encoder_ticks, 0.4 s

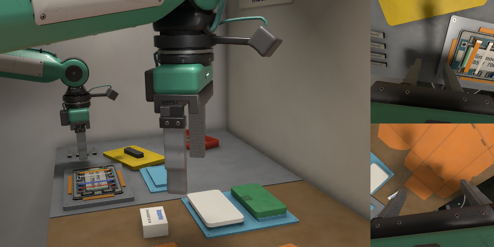R joints 41 10 -63 87 40 -98 60, 529 10 194, 0 0 -100, 0 -100 0, 110. L joints -39 6 30 111 23 -78 2, 152 467 46, 1 0 -100, 47 -88 0, 44. Torso joints 823. Base. Camera 622 -424 353, -21 95 -24, 98 21 -3
2510,2166,1334,3033,2506,938,2736,110,1599,2112,2393,3310,2314,1163,2070,44,823,0,0,2048

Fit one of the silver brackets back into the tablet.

2510,2166,1334,3033,2506,937,2735,110,1528,2151,2487,3246,2434,1226,1969,62,822,0,0,2048
